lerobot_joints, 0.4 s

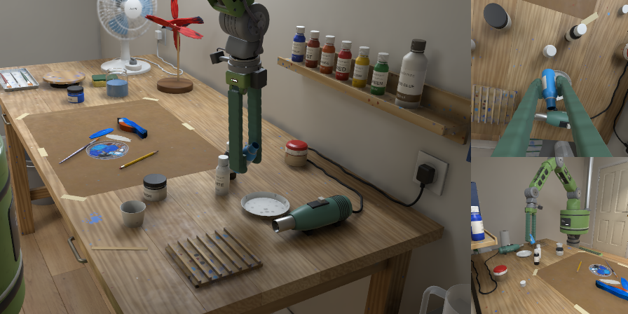R joints -11 53 87 2 33 78, 726 132 128, 10 4 -99, 93 35 11, 32. Torso joints 73. Camera 122 -788 641, 48 77 -42, 86 -51 5
{"j1.pos": -10.8, "j2.pos": 53.3, "j3.pos": 87.0, "j4.pos": 2.4, "j5.pos": 33.3, "j6.pos": 78.1, "grip.pos": 23, "t1.pos": 73.3}

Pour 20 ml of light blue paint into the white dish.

{"j1.pos": -5.8, "j2.pos": 62.1, "j3.pos": 78.4, "j4.pos": 23.3, "j5.pos": 33.8, "j6.pos": 65.3, "grip.pos": 21, "t1.pos": 73.3}
